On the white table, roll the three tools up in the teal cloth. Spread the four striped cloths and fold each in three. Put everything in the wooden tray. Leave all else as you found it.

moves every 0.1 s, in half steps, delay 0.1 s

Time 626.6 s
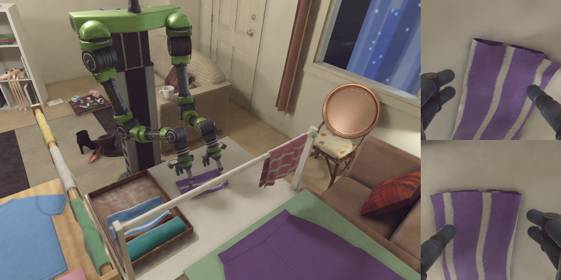C536 R481736486501600500442501582086t500449645i512550647m488553647e400706545 L515736506500600500562500422084t500551646i512450646m488450647e474705597

Rt500499500i500501500
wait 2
R498500504t500503500i500499500 L497500502t500499500i500501500m500501500
R496500508t500508500i500494500m500496500 L495502507t500497500i500503500m500503500
R493502513t500503500i500497500 L493502511t500494500i500505500m500504500
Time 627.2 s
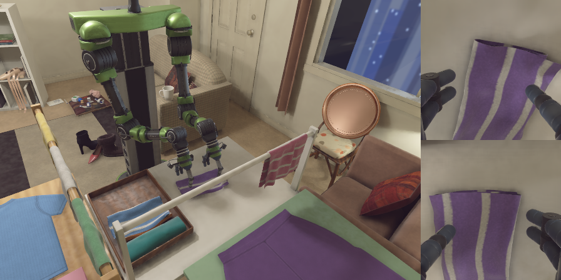C536 R481736486500600500442500582085t500449645i512550647m488551647e400706545 L515736506500600500562500422084t500551645i512450646m488450647e474705597

R490504516501500502500t500503500i500496500 L492504516t500497500i500503500
R488504517m500496499 L491504517t500496500i500504500m500504500
R488504517t500505500i500497500m500498500 L491504517501500502500t500489500i500509500m500509500
R490506516t500503500i500497500m500498500 L491504515t500498500i500501500m500501500
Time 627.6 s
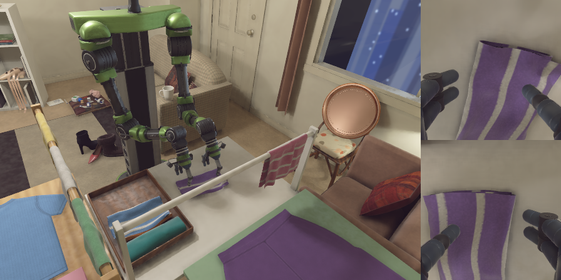C536 R480736489500600500442500582075t500454645i512545647m488546647e398707546 L514736508500600500562500422074t500546645i512455646m488455647e473706599

R490506516503500500500t500503500m500498500 L493506513t500492499i500507500m500506500
R491508515t500510499i500492499m500491499 L493508513t500501500i500502500m500502500
R492508512t500505500i500495500m500495500 L493510513t500498500i500504500m500504500
R492510512i500496500m500495500 L494510512503500500500t500497500
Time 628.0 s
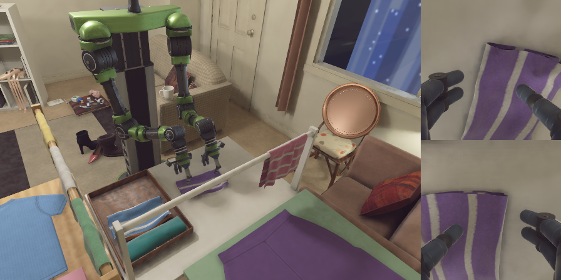C536 R478737491500600501442499582062t500461645i512540646m488541646e397707547 L513737510499600501562501422062t500540645i512461646m488460647e472707601

R493510511t500505500i500496500m500496500 L496508511t500491499i500506499m500506499
R495510509501500502500t500513498i500491499m500491499 L495510509t500498500i500502500m500502500
R495510507t500503500i500495500m500495500 L496510508t500492499i500507499m500507499
R497510505t500502500m500497500 L497512505t500500501i500503501m500503501
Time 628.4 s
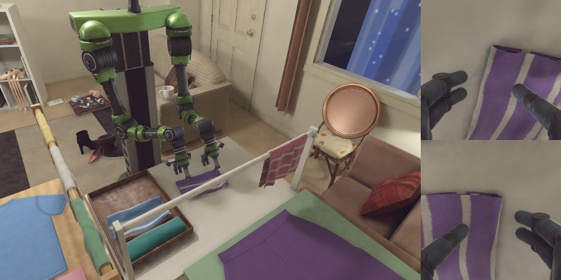C536 R477738493499600502442498582047t500470644i512533646m488534646e396708548 L512738512499600502562502422053t500535645i512464646m488464646e471707602

R497512505t500496501 L498512504501500502500t500495500i500504500m500504500
R498514504 L498514504t500502501i500500501m500501501
R497518502 L498516504
R498522501 L498522501
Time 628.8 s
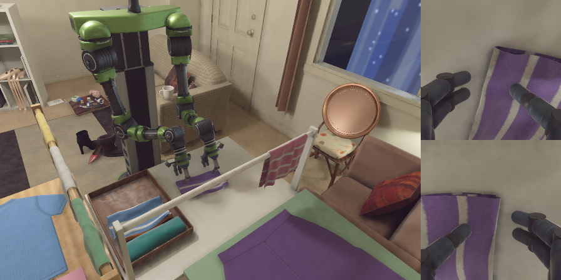C536 R477740493499600502442498582049t500467645i512533646m488533646e395708548 L512740512498600503562503422047t500532645i512468647m488468647e471707603

R498526501 L498526501t500501500
R498526501 L498526501
R498524501 L498524501
R497518505 L497518505
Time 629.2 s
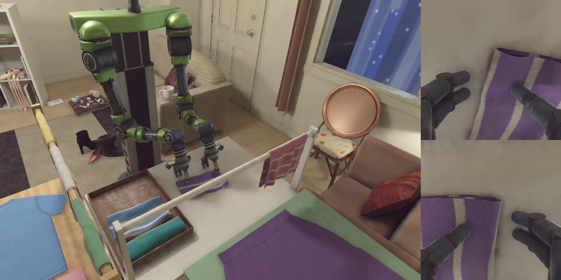C536 R477744493499600502442497582050t500467645i512533646m488533646e394708549 L512744512498600503562503422049t500533646i512467647m488468647e471707603

R493512508 L493510508
R490506516 L487504516
R483502521 L482502522
R480502529 L476502531
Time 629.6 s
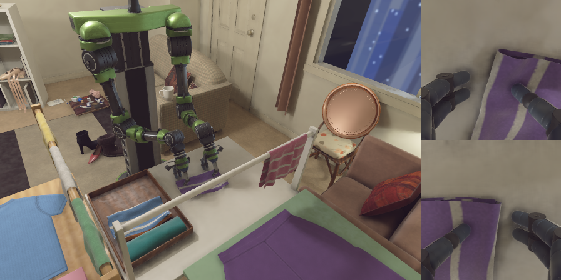C536 R476746494499600502442498582050t500466645i512533646m488533646e392709550 L511745514498600503562503422049t500534646i512467647m488468647e470708606

R476502531 L473502537
R475502536 L468502543
R473502537 L463502547
R470502539 L461502551
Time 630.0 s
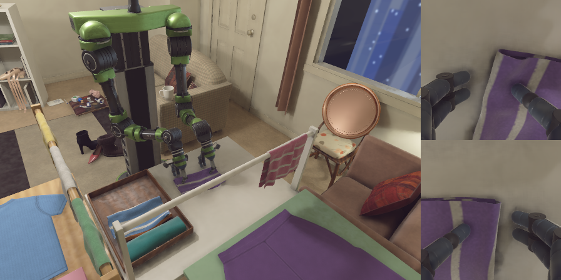C536 R472746499499600502442498582050t500466645i512533646m488533646e388710553 L507746519498600502562503422049t500534646i512467647m488468647e467710612

R468502540 L458500554
R465500543 L458502556
R467502542 L459502555
R476502531 L471502541
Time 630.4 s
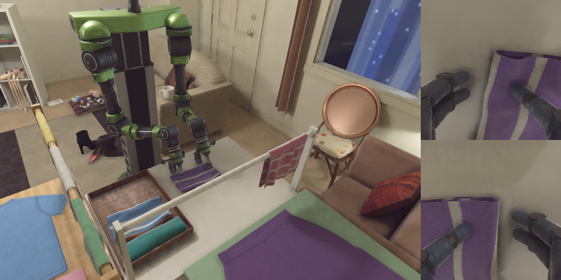C536 R467745506499600502442498582050t500466645i512533646m488533646e381711557 L500746528498600502562503422049t500534646i512467647m488468647e464711621

R486502518
hold
hold
L498502501
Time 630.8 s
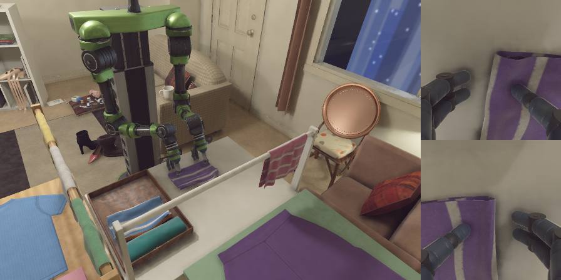C536 R465745509499600502442498582050t500466645i512533646m488533646e379711558 L497745532498600503562503422049t500534646i512467647m488468647e463711624

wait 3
L498502501
hold
hold
R490502516 L485502520
R478502530 L472502535
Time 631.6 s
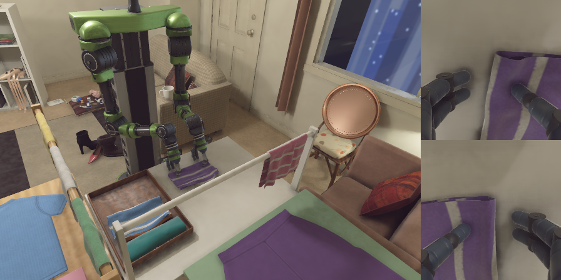C536 R465746509499600502442498582050t500466645i512533646m488533646e379711558 L497746532498600503562503422049t500534646i512467647m488468647e462711625

R470502542 L460502550
R465500546 L458502554
R463502550 L459502555
R460502552 L459502555
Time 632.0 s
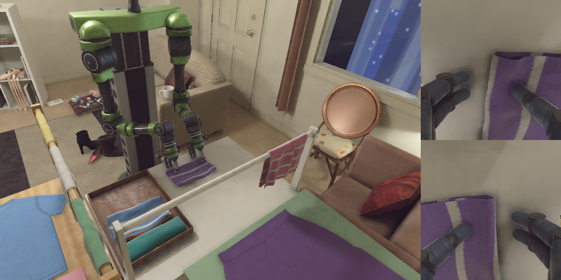C536 R460745515499600502442498582050t500466645i512533646m488533646e373711561 L492746539499600502562503422049t500534646i512467647m488468647e460711634

R459502555 L458502556
R457502555 L458502556
R461502551 L461502551
R465502546 L466504545499500498500t500499500i500501500
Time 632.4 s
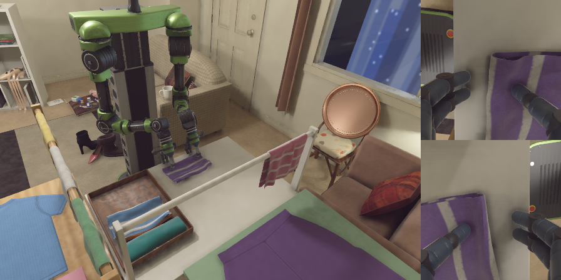C536 R455745522499600502442498582050t500466645i512533646m488533646e366711563 L486746546498600502562503422049t500534646i512467647m488468647e459710641

R473504537493500495500t500504500i500497500m500497500 L472506535491500495500
R478508530483500488500t500501500i500500501m500500501 L478508530483500488500
R483512524476500483500m500499500 L483510524476500483500
R485512520473500478500i500501500 L485512520473500478500
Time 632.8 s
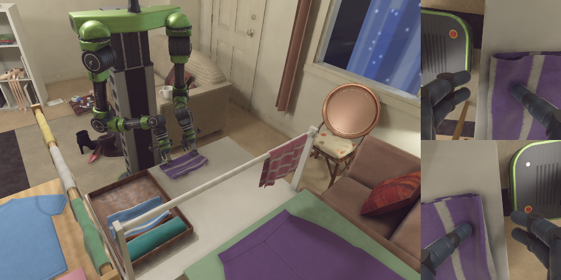C536 R450746529502600497442504582047t500468645i512532647m488532647e354709565 L481746553502600497562496422048t500533646i512468647m488468647e459707655

R487514516471500477500t500499500 L487514516470500478500
R490516513471500477500 L490516513470502478500
R492514512470500478500 L492516512470502478500
R495514509470498478500 L492514509470502478500i500501500m500501500
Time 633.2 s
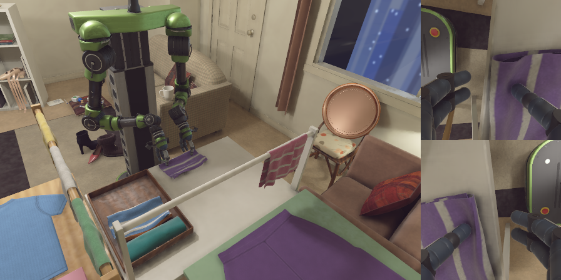C536 R448748531514597481444524580048t500467645i512532647m488532646e344706563 L479748555515597481561476424048t500533646i512468647m488468647e463703666

R495510507474498480500t500506499i500495499m500496499 L495510507474500480500t500494499i500505499m500505499
R497508505479498483500t500503500i500497500m500497500 L495508504479500483500t500496500i500504500m500504500
R497504502482500486500t500503500i500497500 L497506502482500486500t500496499i500503499m500504499
R498504501484500487500t500509498i500493499m500493499 L498504501483500488500t500490497i500508498m500508498
